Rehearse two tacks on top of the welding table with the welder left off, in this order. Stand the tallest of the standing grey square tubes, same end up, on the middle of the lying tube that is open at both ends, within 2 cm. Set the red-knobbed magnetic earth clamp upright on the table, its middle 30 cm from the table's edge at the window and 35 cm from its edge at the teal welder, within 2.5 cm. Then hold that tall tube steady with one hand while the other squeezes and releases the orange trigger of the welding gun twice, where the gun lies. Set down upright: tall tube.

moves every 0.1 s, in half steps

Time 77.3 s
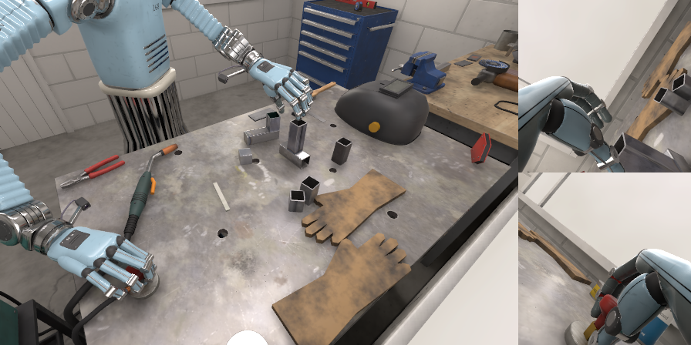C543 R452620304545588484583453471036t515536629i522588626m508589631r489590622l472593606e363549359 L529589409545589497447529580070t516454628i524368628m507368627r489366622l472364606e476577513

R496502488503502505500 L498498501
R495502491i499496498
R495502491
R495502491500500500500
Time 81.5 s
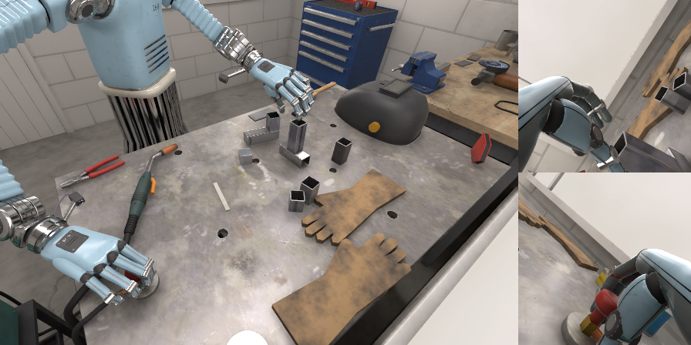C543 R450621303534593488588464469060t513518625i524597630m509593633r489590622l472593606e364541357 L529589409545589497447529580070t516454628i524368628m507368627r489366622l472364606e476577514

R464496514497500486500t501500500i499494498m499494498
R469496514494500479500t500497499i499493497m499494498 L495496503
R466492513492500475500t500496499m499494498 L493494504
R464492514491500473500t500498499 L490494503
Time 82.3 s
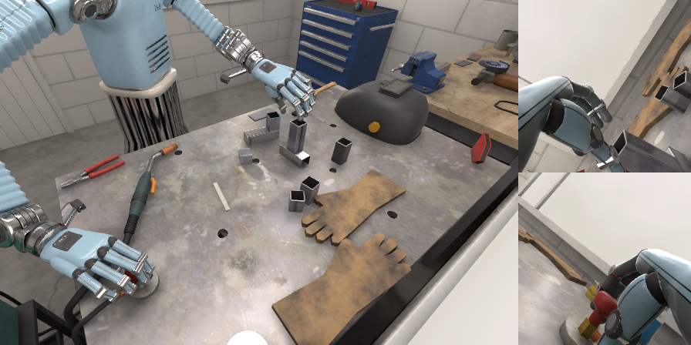C543 R449620303548586483581448472065t512518624i525604633m509594635r489590622l472593606e361550360 L530590409544590498447528580070t516454628i524368628m507368627r489366622l472364606e476577514

R462498513
R461500511t501499500 L488492504
R459500512
R459500512491500473500
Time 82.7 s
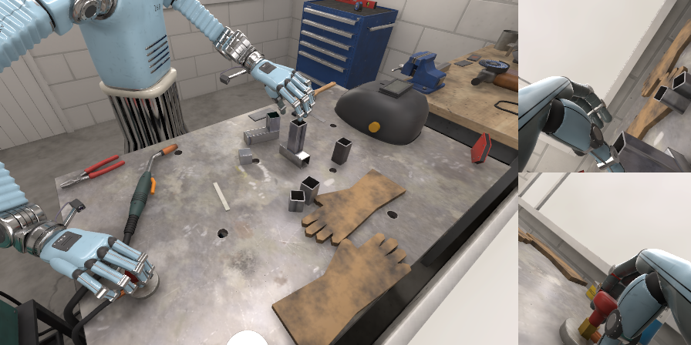C543 R449620303549586483581448472065t512518624i525604633m509594636r489590622l472593606e361549360 L530590408544590498447528580070t516454628i524368628m507368627r489366622l472364606e476577514

R459498512488500468500 L489492505
R457494513488500463500t501498500
R455494514486500460500
R455496514486502460500
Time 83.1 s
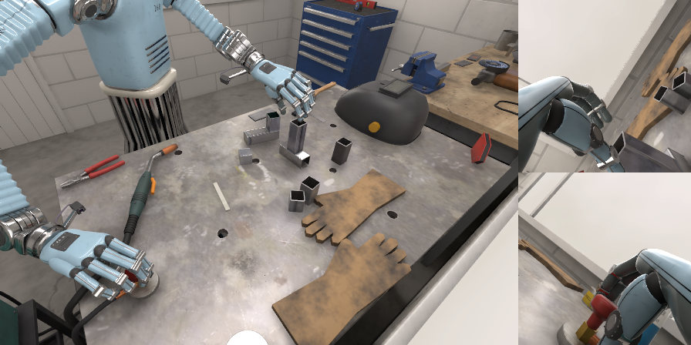C543 R449618303555581481577442474072t512514623i525607633m509599638r489590622l472593606e361552362 L530590408544590497447528580070t516454628i524368628m507368627r489366622l472364606e476577514

R458500515t501502501
R463504515491500473500t500502501
Rt501502501
Rt501501501
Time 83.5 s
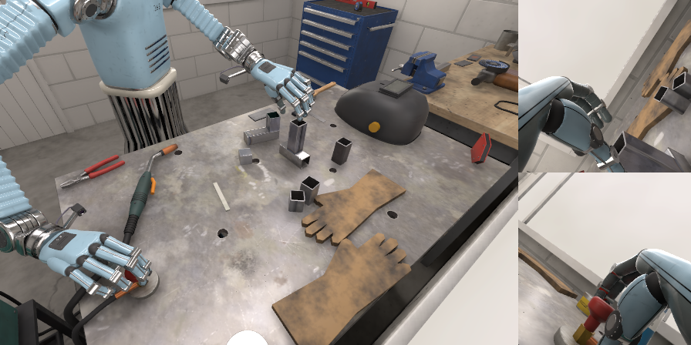C543 R448617303559578479574438474075t512515623i525610633m510603640r489590622l472593606e361555363 L530590409544590497447529580070t516454628i524368628m507368627r489366622l472364606e476577513

R466504513493500481500
R482504509496500493500
R500506504502500504500t501502501
R509506500505500513500t500502501
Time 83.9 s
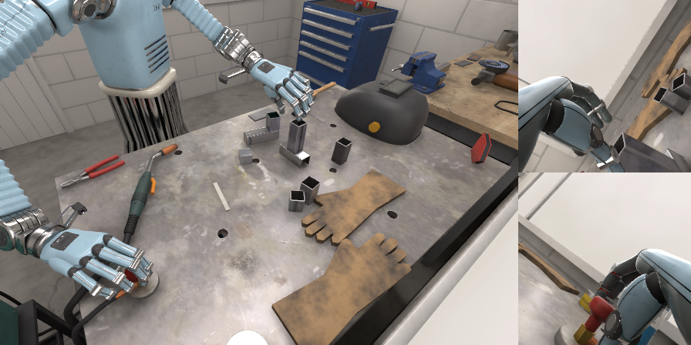C543 R449618303555581481576442472070t513517624i525606631m510599636r489590622l472593606e361553362 L529590408544590497448529580070t516454628i524368628m507368627r489366622l472364606e476577513

R513510500508498525500
R517516498509498531500
R521512498508500529500i499492498m500498499
R521506501507500523500i499496499m501500500
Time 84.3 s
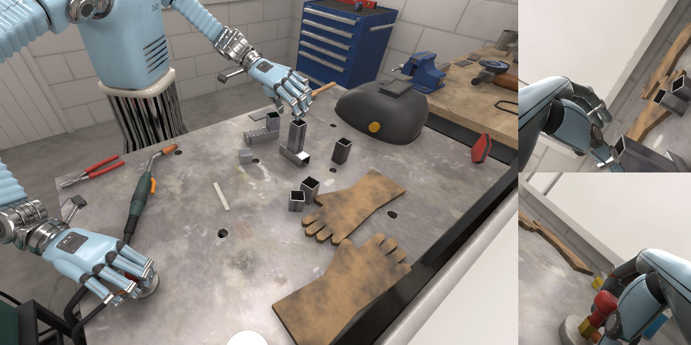C543 R451621302536592487587462468056t513519625i523594628m508588631r489590622l472593606e364544357 L528589408545589497448529580070t516454628i524368628m507368627r489366622l472364606e476577513

R519502502505498515500 L503500505
R513500500502498508500t500499500 L502500504
Rm500501500
R501498502t500499499m500501500 L499500503
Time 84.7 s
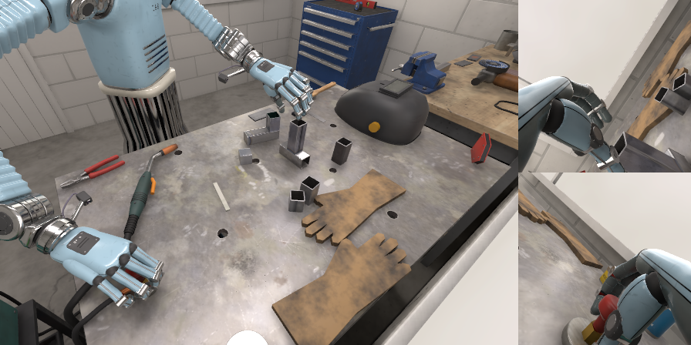C543 R454622302529595490590469468051t513523627i523593628m508588631r489590622l472593606e367541355 L529589409545589497447529580070t516454628i524368628m507368627r489366622l472364606e476577513

R499498503
R498500501t500496498
R497500499t500495498i500499500
Rt500495498
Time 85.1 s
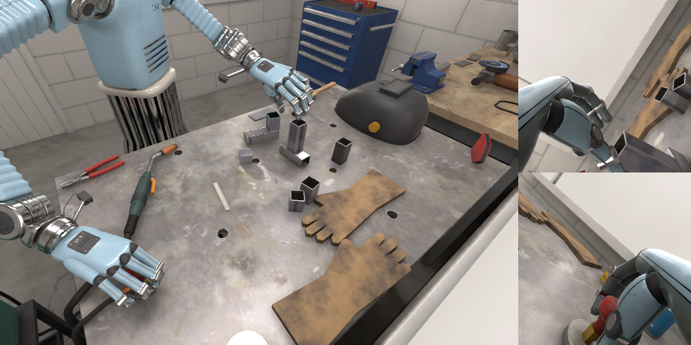C543 R454622302529595489590469468056t513518624i523593628m508588631r489590622l472593606e367541355 L529589409545589497447529580070t516454628i524368628m507368627r489366622l472364606e476577514

R496498500t500497499i499490496m498496496
Rt500500501
Rt500501501i499492496m499496496
R501500502t500499500i499496496m500497496
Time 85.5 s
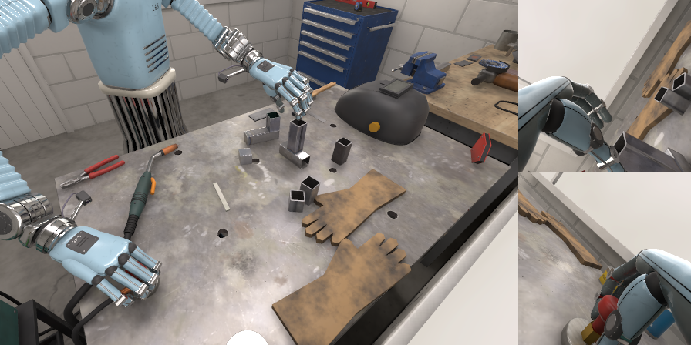C543 R454622302529595489590469468045t513522627i522584624m506584627r489590622l472593606e367541355 L529589409545589497447529580070t516454628i524368628m507368627r489366622l472364606e476577513

Rt500496498m500498496
Rt500498499i500497496m500498496
Rt500498499i500496496m500498496
Rt499497499i500496496m499497496
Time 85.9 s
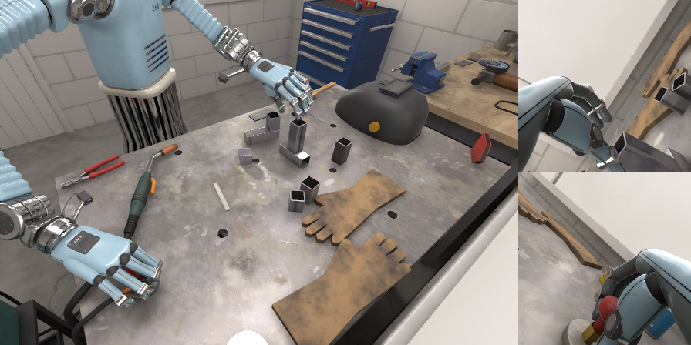C543 R454622302529595489590469468047t513518625i522581620m506582622r489590622l472593606e367541355 L529589409545589497447529580070t516454628i524368628m507368627r489366622l472364606e476577513

Ri499496496
Rt500498500i499496496m500498498
Rt500501500i500496496 L498498501
Ri499497495
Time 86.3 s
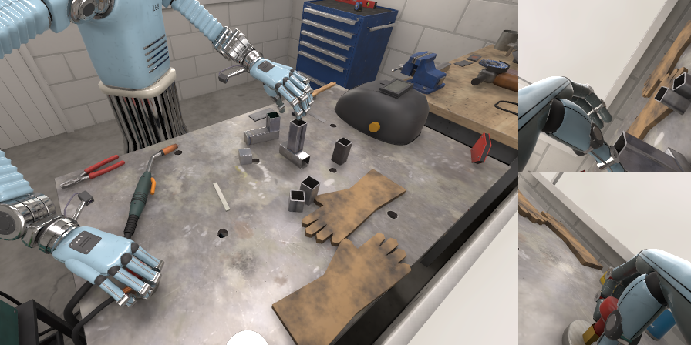C543 R455622303529595489590469468041t513523627i522579617m505581620r489590622l472593606e367541355 L529589409545589497447529580070t516454628i524368628m507368627r489366622l472364606e476577514

hold
R489496501500500500500t500496498i499496495
R484492504499500498500t500496498i499495495
R478490505499500494500t500496498i498493494
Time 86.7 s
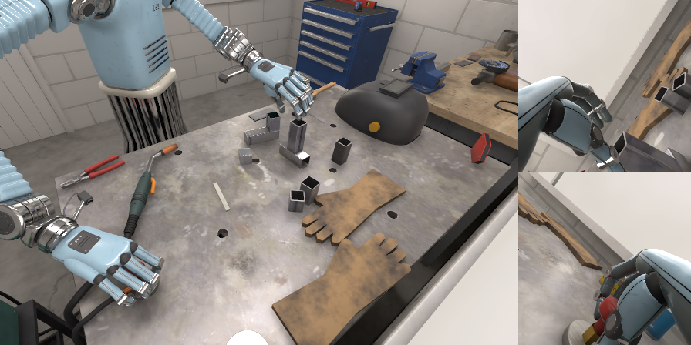C543 R454621303530595489589468468048t513517624i522581616m505581620r489590622l472593606e366541355 L529589409545589497447529580070t516454628i524368628m507368627r489366622l472364606e476577513

R471488508497500490500t500497499i498491494
R468486507495500487500i499491494
R466486508494500483500i498491494
R468488507493500481500t500501501i499490494e482520514
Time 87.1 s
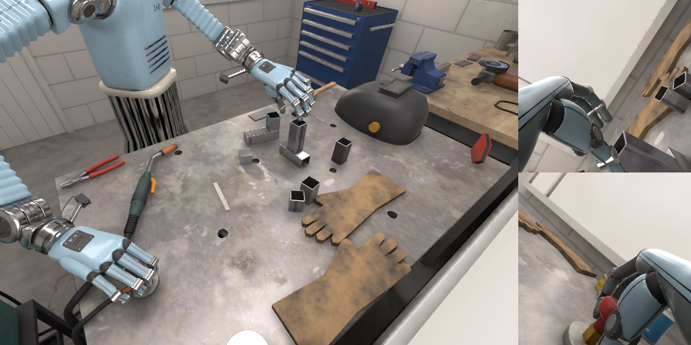C543 R453621303540591487586458470054t513514623i522584620m505585623r489590622l472593606e363546358 L530590409544590498447529580070t516454628i524368628m507368627r489366622l472364606e476577514

R469490505493500481500t500502501i499490494
R473492505495502487500t500502501
R475492504t500502501i499490494
R475494504497500495500t500501501
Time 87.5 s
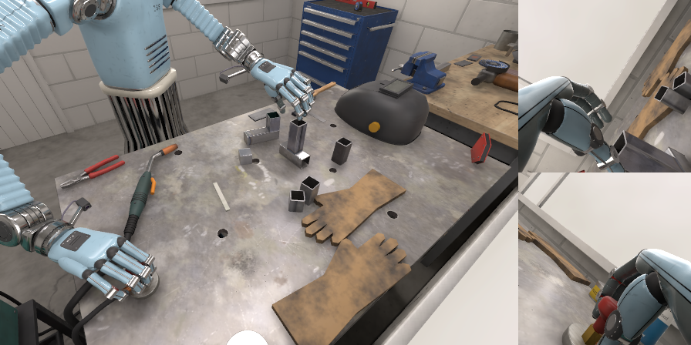C543 R452620304546587484582451471053t512516624i522585622m505586624r489590622l472593606e363549359 L530590409544590497447529580070t516454628i524368628m507368627r489366622l472364606e476577514

R475492504
R475494504t500501500
hold
R473492505496502488500
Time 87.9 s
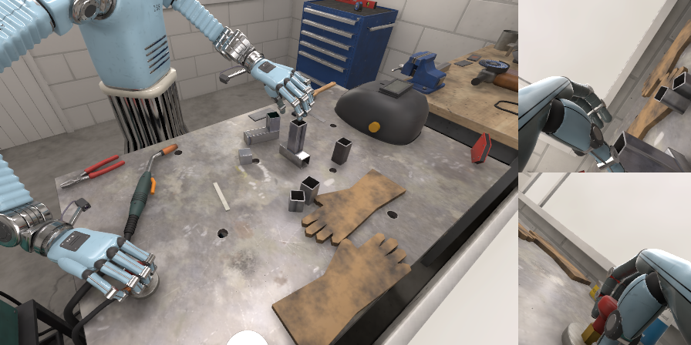C543 R452620303546587484582451472050t513519625i523586623m505586624r489590622l472593606e363549359 L530590409544590497447529580070t516454628i524368628m507368627r489366622l472364606e476577513

R465492507495502482500t500496499
R462492508494500479500t500495498
R458494510492500475500
R456496511492500471500t501498499 L489494501
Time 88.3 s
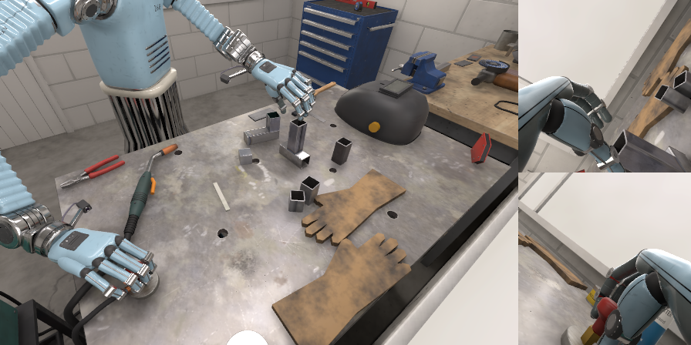C543 R452619304551584482580446473052t512518624i523587625m505586625r489590622l472593606e362552360 L530590409544590498447528580070t516454628i524368628m507368627r489366622l472364606e476577514

R454496510491500469500t501497499
R454496510492502471500
R454496510t501496499
R488494504499500498500m500493492 L488492504
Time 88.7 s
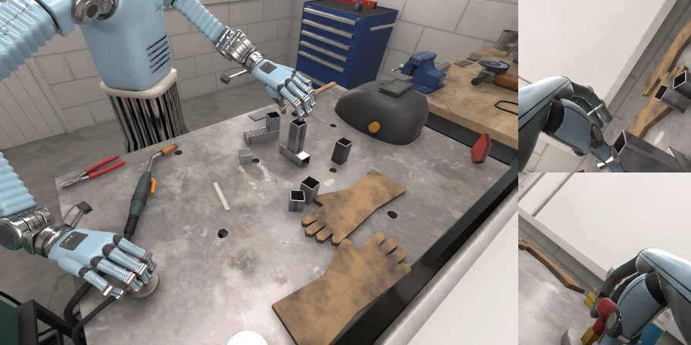C543 R452619304553582481578443473053t511518623i523588626m505586627r489590622l472593606e362553361 L530590409544590498447528580070t516454628i524368628m507368627r489366622l472364606e476577514

hold
R480490506
R480490506i498489493
R480490506t500499500 L496496506
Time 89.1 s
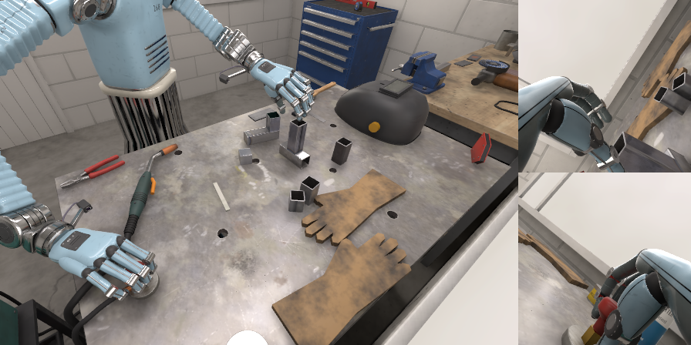C543 R453620304549585482581448473055t512514622i523586623m505585624r489590622l472593606e363551360 L530590409544590497447529580070t516454628i524368628m507368627r489366622l472364606e476577513

R480490506
R479490506496500484500
R477490507494500479500
R477490507493500477500
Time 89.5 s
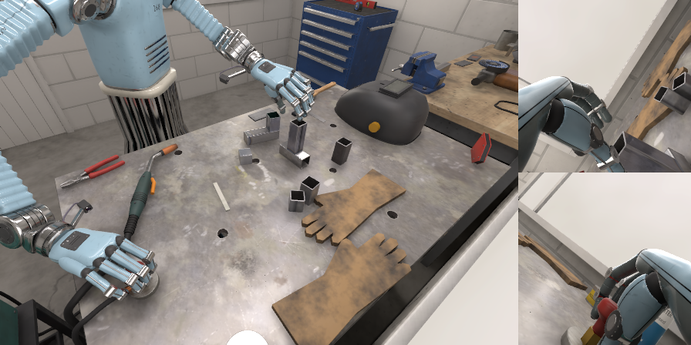C543 R453619304551584482580446473056t512513622i523585624m505585625r489590622l472593606e362552360 L530590409544590497447529580070t516454628i524368628m507368627r489366622l472364606e476577513

R476492506492500475500
R476492506
hold
hold
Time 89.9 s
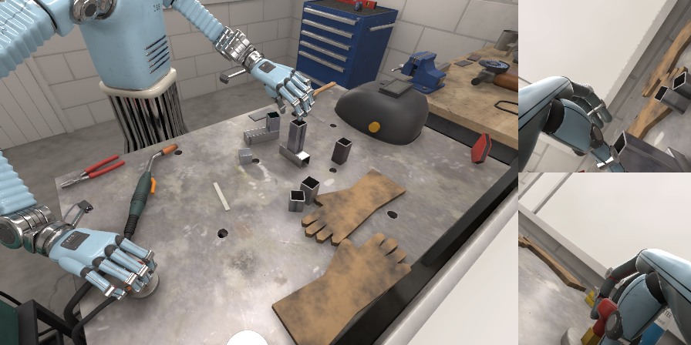C543 R453619304552584481579445473056t512513622i523585624m505585625r489590622l472593606e362552361 L530590409544590497447529580070t516454628i524368628m507368627r489366622l472364606e476577513

R474490506494500474500
R474488506493500472500
R474486506490500471500
R472484507489500470500
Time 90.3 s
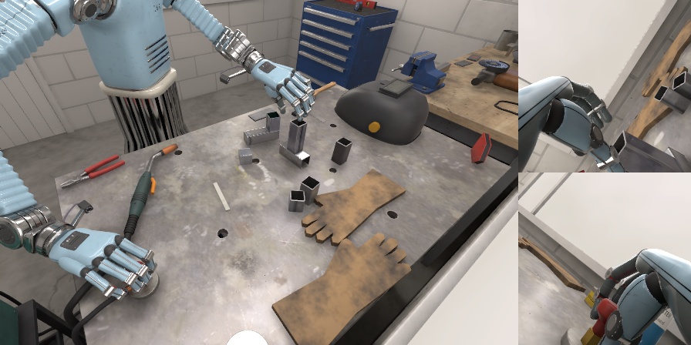C543 R453619304552583481579445473056t511512621i523585625m505585626r489590622l472593606e362553361 L530590409544590497447529580070t516454628i524368628m507368627r489366622l472364606e476577513

hold
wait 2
R472482507489500470500
R472480507490500467500
R471478508489500465500
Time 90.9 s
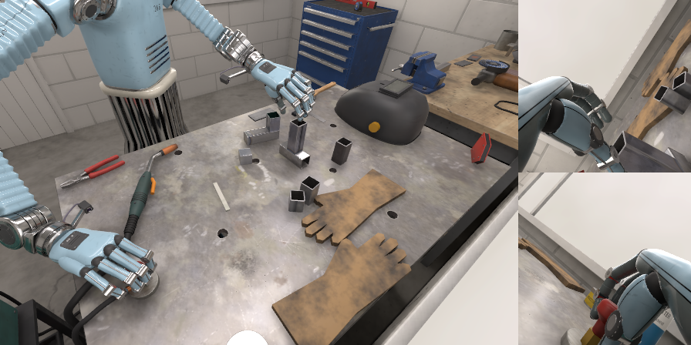C543 R453619304553583481578444473057t511512621i523585625m505585626r489590622l472593606e362553361 L530590409544590497447528580070t516454628i524368628m507368627r489366622l472364606e476577513

R471476508
hold
hold
R471476508487500466500
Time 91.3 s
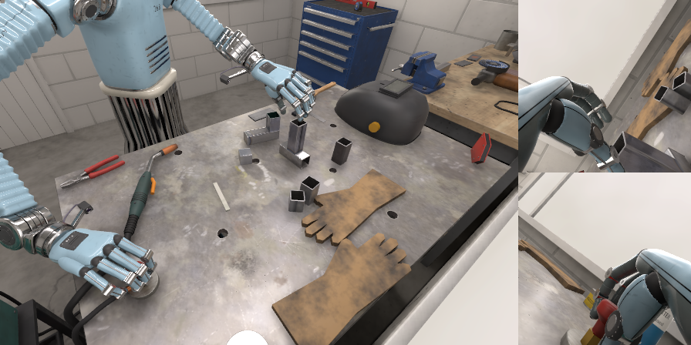C543 R453619304554582481577443473057t511512621i523586626m505585627r489590622l472593606e362553361 L530590408544590498447528580070t516454628i524368628m507368627r489366622l472364606e476577514

R469476509488500463500
R468476507488500463500
R468478507486502464500 L489492510
hold
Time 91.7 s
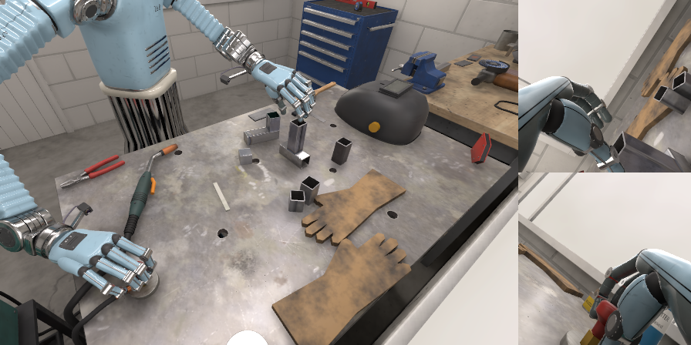C543 R452618304556580481576440474059t511512621i523587627m505586629r489590622l472593606e362554362 L530590408544590498447528580070t516454628i524368628m507368627r489366622l472364606e476577514

hold
hold
R473482505492502475500
R478484505494502483500
R479486504495502487500
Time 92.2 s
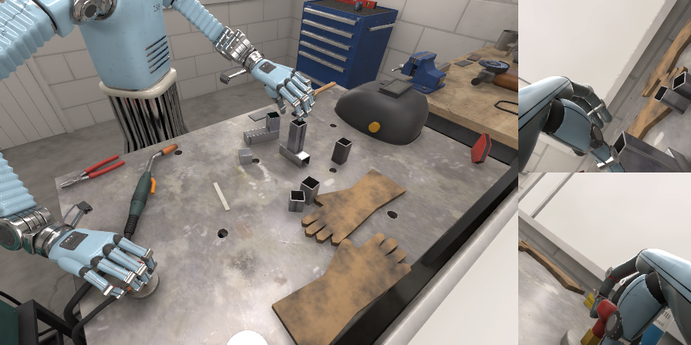C543 R452619304553583481578444473058t511513622i523587626m505586627r489590622l472593606e362553361 L530590409544590497447529580070t516454628i524368628m507368627r489366622l472364606e476577514

R483488502497502490500
R487490502498502496500m500493492
R489492501501500502500i498489492
R491494500503500505500i498490494
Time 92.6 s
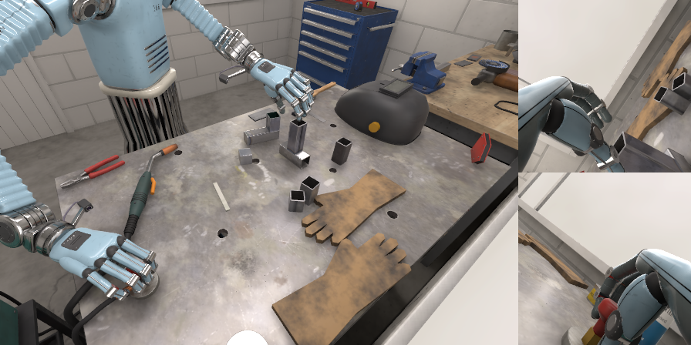C543 R453620304549586483581449472054t512514623i523584622m506585624r489590622l472593606e363551360 L529590409544590497447529580070t516454628i524368628m507368627r489366622l472364606e476577513

R493496499503502510500
R491494500i499492495
R489494501500500500500i499492495
R489494501i499492495
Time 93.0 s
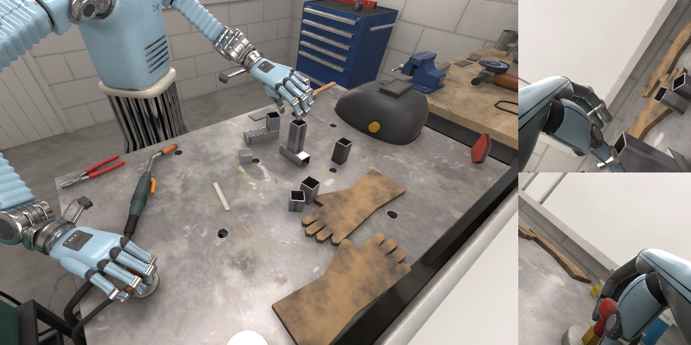C543 R453620303545588485583453470052t512514623i522581620m506584623r489590622l472593606e363549359 L529589409545589497447529580070t516454628i524368628m507368627r489366622l472364606e476577513

R489494501
R491494500499500503500i499492495
R493494499505500513500
R496494497507500523500i499492495
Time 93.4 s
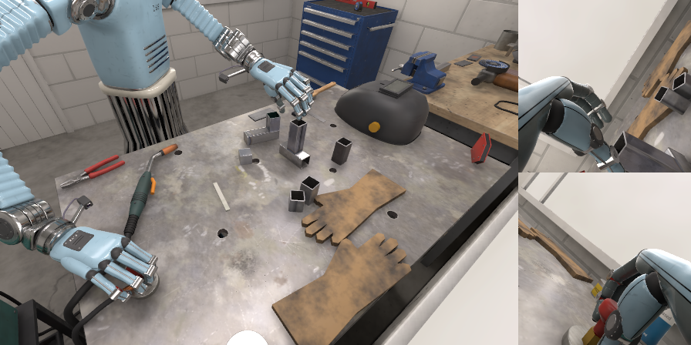C543 R454620303541590486585456470051t512514623i522580620m506583622r489590622l472593606e364547358 L529589409545589497447529580070t516454628i524368628m507368627r489366622l472364606e476577514

R495494498505500518500
hold
R489492501499500503500i499493495
Ri499492495
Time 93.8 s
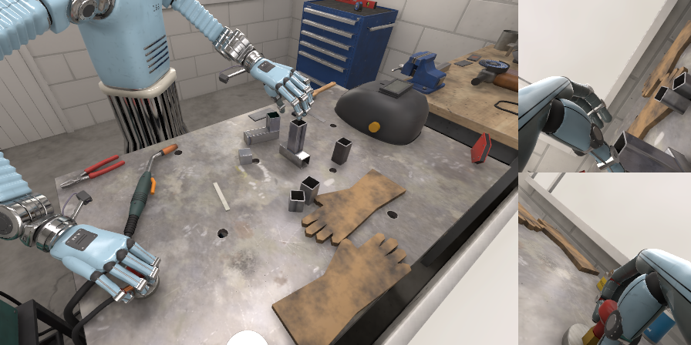C543 R454620303534593488588464469050t512514623i521579620m506583621r489590622l472593606e365542356 L529589409545589497447529580070t516454628i524368628m507368627r489366622l472364606e476577514

hold
Rt502509503
hold
Rt501509502
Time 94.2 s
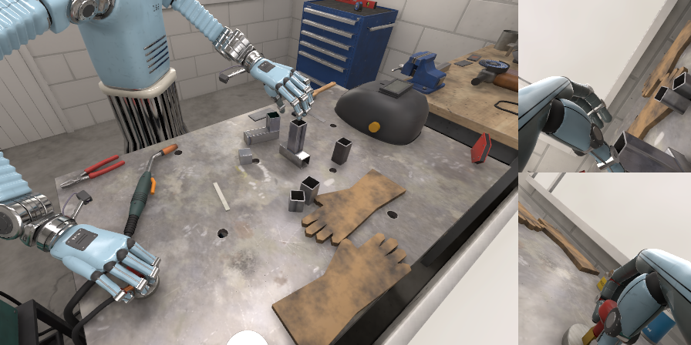C543 R454620303534593488588464469043t514521625i521579620m506582621r489590622l472593606e365542356 L529589409545589497447529580070t516454628i524368628m507368627r489366622l472364606e476577514

Rt501507501
Rt501507500
Rt501508501
Rt501510501
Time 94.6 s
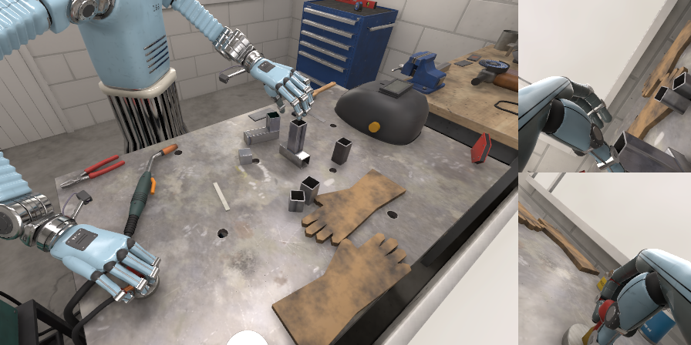C543 R454620303534593488588464469034t515530626i521579620m506582621r489590622l472593606e365542356 L529589409545589497447529580070t516454628i524368628m507368627r489366622l472364606e476577514

Rt501511502
Rt501510501
Rt501511501
Rt501512501
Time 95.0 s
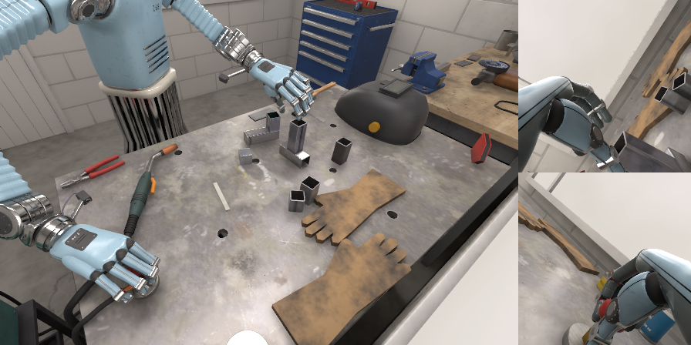C543 R454620304534593488588464469025t516540627i522580620m506584622r489590622l472593606e365542356 L529589409545589497447529580070t516454628i524368628m507368627r489366622l472364606e476577514

Rt501512501i499492495
R495492498t501512500
hold
Rt500509500i499491495
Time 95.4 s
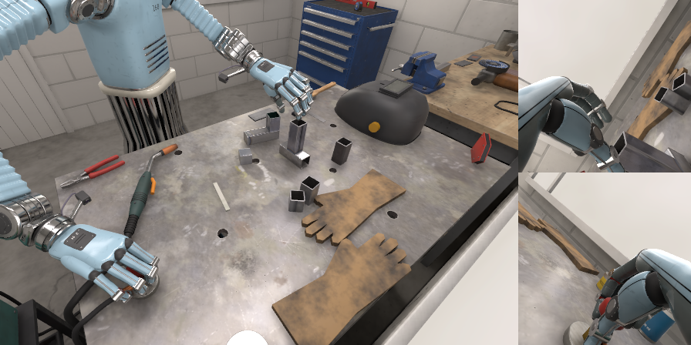C543 R453620304535593488588463469023t517544628i522582621m506586622r489590622l472593606e364543356 L529589409545589497447529580070t516454628i524368628m507368627r489366622l472364606e476577514

R496490497t498498500i500499500m500499500
Rt497490499 L498498501
Rt497488499
Rt497488498 L499498503
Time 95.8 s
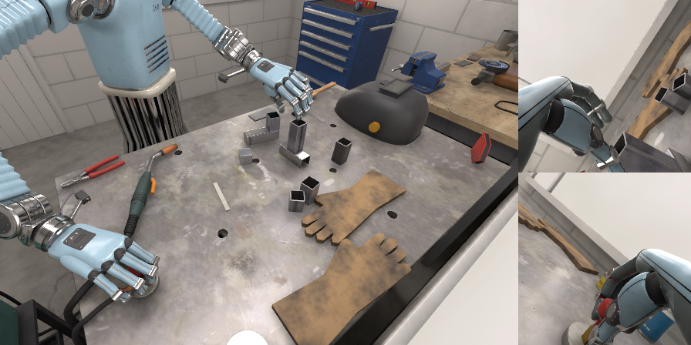C543 R453620304534593488588464469034t515534627i522583622m506586623r489590622l472593606e364543356 L529589409545589497447529580070t516454628i524368628m507368627r489366622l472364606e476577513

Rt500496499
R497494499t501502500
R495494498t502506501 L497500499
hold
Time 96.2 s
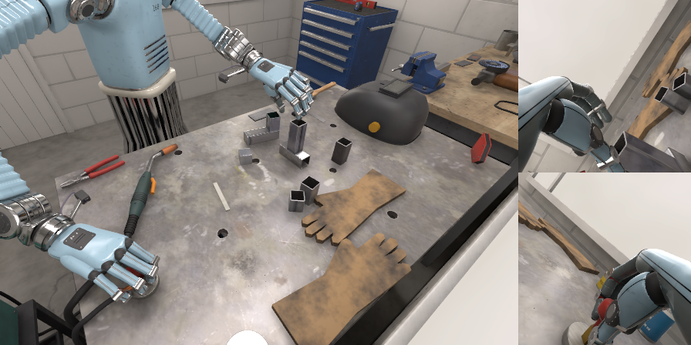C543 R453620304534593488588464469033t515535627i522583622m506586623r489590622l472593606e365542356 L529589409545589497447529580070t516454628i524368628m507368627r489366622l472364606e476577514

hold
R497494499
L498498501
hold
L499498503
R497494499499500498500
R493494499498500492500
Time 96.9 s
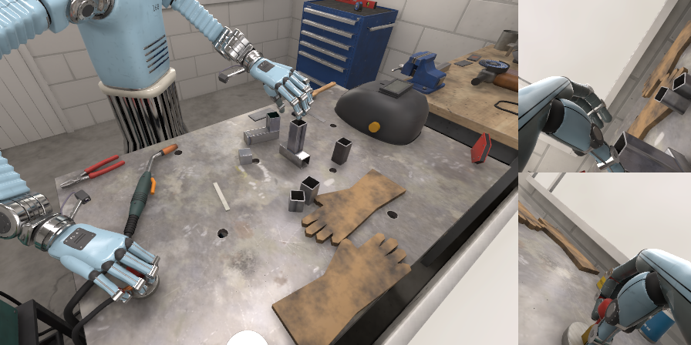C543 R453620304534593488588464469032t516536627i522583622m506586623r489590622l472593606e365542356 L529589409545589497447529580070t516454628i524368628m507368627r489366622l472364606e476577514

R489494501495500485500
R487494502493500481500
R486494503493500481500i499497498
R487496505493500481500t501501500
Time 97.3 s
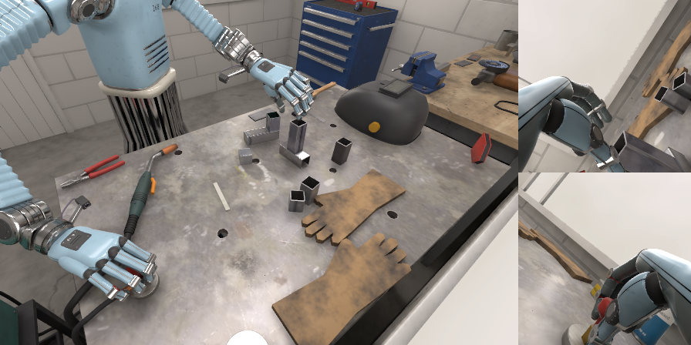C543 R453620304545588485583452471033t516536627i522584623m507588625r489590622l472593606e363549359 L529589409545589497447529580070t516454628i524368628m507368627r489366622l472364606e476577514

R487496505493500481500m499497497
R485496501495502487500t502502501
Rt504503500i500493494
Rt505503501i500492494
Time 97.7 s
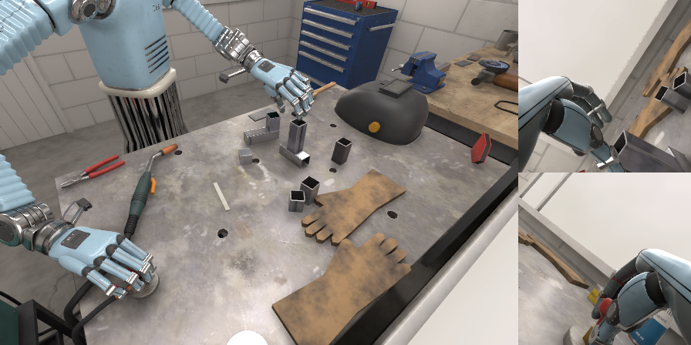C543 R452620304549586483581448472035t515537627i521587625m506589626r489590622l472593606e362551360 L529589409545589497447529580070t516454628i524368628m507368627r489366622l472364606e476577514

Rt506502501
hold
R482496500496502484500
R478496500495502478500
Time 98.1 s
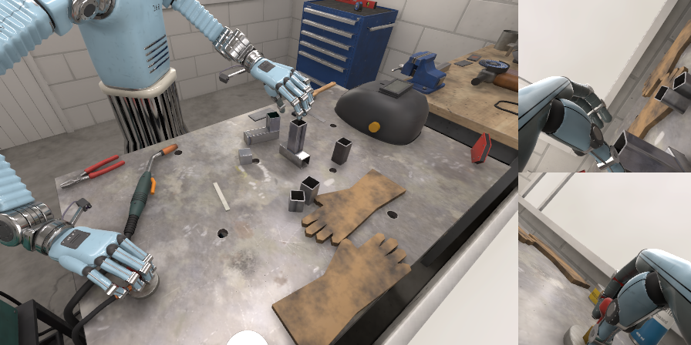C543 R452620304549585482581448473035t515537627i521588625m506590626r489590622l472593606e362551360 L529589409545590497447529580070t516454628i524368628m507368627r489366622l472364606e476577514

R476498501495502478500
R474498502494504476500t502499500
R474498502
hold
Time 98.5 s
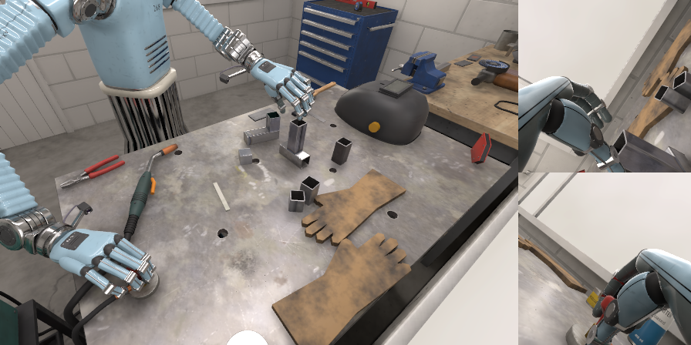C543 R452620305554582481578443474041t517534626i521591626m506592626r489590622l472593606e362555362 L530590409544590497447529580070t516454628i524368628m507368627r489366622l472364606e476577514

Rt499505500
Rt499509501
Rt498512501
R483490497499502498500
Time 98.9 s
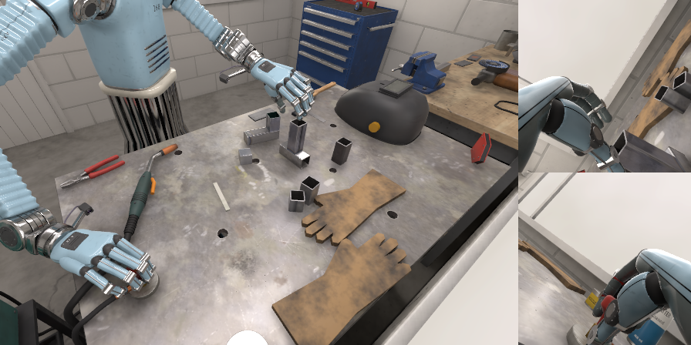C543 R452620305555581481577442474041t516535627i521592626m506593627r489590622l472593606e362556362 L530590409544590497447529580070t516454628i524368628m507368627r489366622l472364606e476577514

R490488494503502505500
R495488491504502507500
R500486491503502510500
R505486488502500513500t500499500
